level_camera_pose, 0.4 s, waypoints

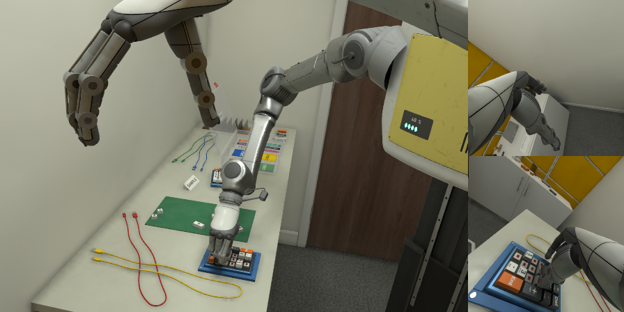R 20 665 846, -3 99 -12, -27 -13 -95, 7, tips 17 35 118, 18 70 123, 7 47 80, -11 44 71. L -73 120 362, 0 100 0, 87 0 49, 104, tips 9 10 133, 25 -112 135, 6 -113 135, -11 -113 131. Base. Camera 697, 3 39 92, 100 -7 0
R505666461497599488473487405007t500500500i500500500m500500500r500500500 L482530341500600500587500549104t500500500i500500500m500500500r500500500 B500500500

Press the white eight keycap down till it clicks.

R505666460499600494474494404020t497488507i500503500 L481530340500600500587500549104 B500500501
